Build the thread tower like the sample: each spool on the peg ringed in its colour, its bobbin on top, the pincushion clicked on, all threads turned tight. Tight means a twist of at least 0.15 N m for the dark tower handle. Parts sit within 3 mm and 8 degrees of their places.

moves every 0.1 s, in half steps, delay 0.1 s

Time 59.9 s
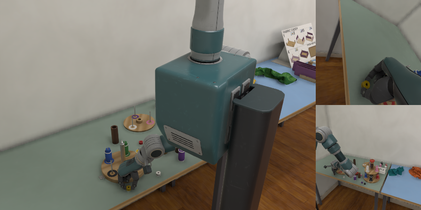C529 R470714467500600500400500503006t515532625i515562626m506544574r490540565l479539559e573649485

R504484499m500500497r500500497l501500497
R506464501m500500497r500500497
R518438510m500500497r500500497l500501498
R533422521m500500497r500500497l500500498e535462545
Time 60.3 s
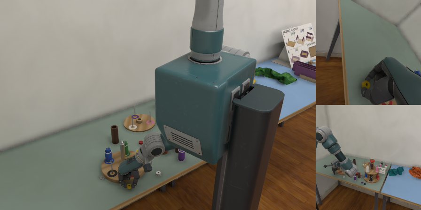C529 R470711467500600500400500503006t516532624i516561625m506544570r490540561l479539555e574649486

R553428543
R564444563m500500497r500501497l500501498
R556454579
R538454589m500500497
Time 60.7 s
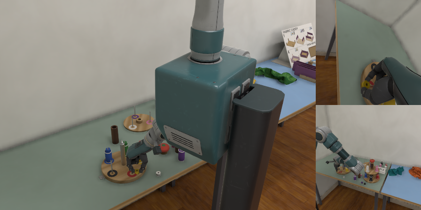C529 R480696476500600500400500503006t516532624i516561625m506544567r490540558l479540553e584638497

R508456596m500500497r499501499l500501499
R486458595
R470468583
R467482566m500501499r500502499
